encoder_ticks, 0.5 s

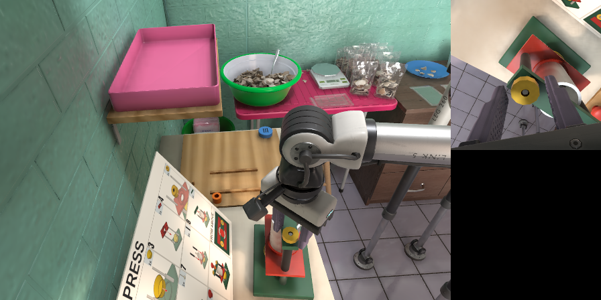R joints -65 110 92 91 69 88 -59, 754 162 204, -1 -1 -100, 55 -84 0, 42. Torso joints 609. Base. Camera 919 444 678, -15 -74 -65, -97 23 -5
1312,3302,3098,3087,2836,3044,1379,42,609,0,0,2048

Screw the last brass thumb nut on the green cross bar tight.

1311,3301,3098,3086,2837,3044,1382,22,609,0,0,2048
